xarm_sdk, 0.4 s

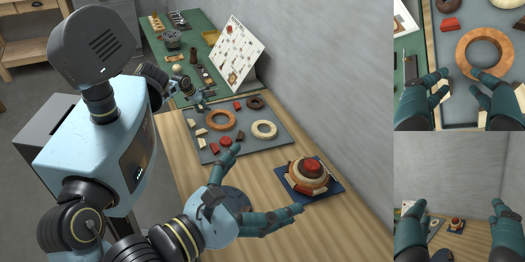R 397 -152 607, 65 76 -7, 75 -65 -11, 112, tips 19 -66 131, 19 66 131, -19 66 131, -19 -66 131. L 172 621 76, 44 30 -85, 29 -94 -17, 38, tips 19 27 131, 19 -27 131, -19 -27 131, -19 27 131. Base. Camera 354 -407 984, -15 68 -72, 98 20 -2
right.set_servo_cartesian([397.2, -152.4, 607.2, -123.1, -82.5, -7.8])
right.set_gripper_position(850)
right.move_thumb(18.6, -65.8, 131.2)
right.move_index(18.6, 65.7, 131.2)
right.move_middle(-18.6, 65.7, 131.2)
right.move_ring(-18.6, -65.7, 131.2)
left.set_servo_cartesian([172.0, 621.1, 76.0, -168.4, -30.0, 11.5])
left.set_gripper_position(289)
left.move_thumb(18.6, 27.3, 131.1)
left.move_index(18.6, -26.9, 130.8)
left.move_middle(-18.6, -26.9, 131.2)
left.move_ring(-18.6, 26.8, 131.2)
base.move(0.0, 0.0, 0.0)

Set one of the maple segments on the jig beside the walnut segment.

left.set_servo_cartesian([153.9, 658.5, 72.1, -168.0, -29.5, 23.4])
left.move_index(18.6, -27.0, 130.7)
left.move_middle(-18.6, -27.2, 131.3)
left.move_ring(-18.6, 27.2, 131.2)
